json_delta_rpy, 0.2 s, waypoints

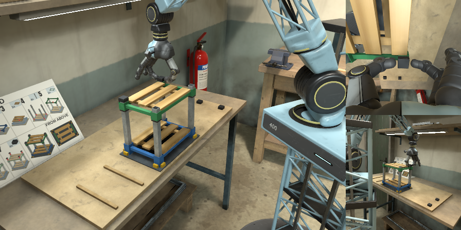R 397 -512 259, 1 -1 -100, 52 -85 1, 34, tips 0 -30 157, 30 109 169, 0 28 159, -30 112 168. Base. Camera 831 584 718, -36 -81 -47, -91 41 -2

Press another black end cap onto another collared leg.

{"arm": {"position": {"x": 0.1, "y": -0.1, "z": 3.8}, "grip": 0.23, "thumb": {"thumb_x": 0.0, "thumb_y": -1.4, "thumb_z": 0.2}, "index": {"index_x": 0.0, "index_y": 13.0, "index_z": -10.0}, "middle": {"middle_x": 0.0, "middle_y": 0.2, "middle_z": 0.9}, "ring": {"ring_x": 0.0, "ring_y": 11.0, "ring_z": -9.0}}}
